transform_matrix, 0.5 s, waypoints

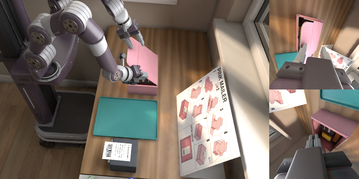R 514 -148 877, 64 49 -60, -66 -5 -75, 7. L 468 -26 968, 44 0 -90, 90 -1 44, 50. Base. Camera 472 -904 1766, 0 60 -80, 100 5 4
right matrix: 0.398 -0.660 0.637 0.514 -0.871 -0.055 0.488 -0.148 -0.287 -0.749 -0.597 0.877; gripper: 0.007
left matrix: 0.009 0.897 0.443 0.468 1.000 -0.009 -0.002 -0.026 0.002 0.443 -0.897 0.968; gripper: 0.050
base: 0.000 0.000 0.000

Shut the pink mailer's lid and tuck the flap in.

right matrix: 0.399 -0.661 0.636 0.515 -0.870 -0.054 0.490 -0.147 -0.289 -0.749 -0.596 0.876; gripper: 0.000
left matrix: 0.013 0.916 0.401 0.462 1.000 -0.011 -0.007 -0.027 -0.002 0.401 -0.916 0.909; gripper: 0.052
